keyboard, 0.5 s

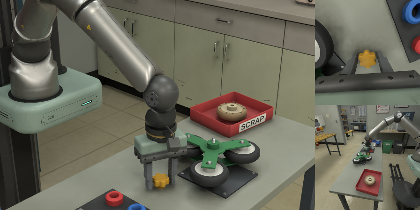R 10 646 988, 0 100 0, -92 0 -38, 46. Camera 662, 0 42 91, 100 0 0

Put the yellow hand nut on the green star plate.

> r24 x20
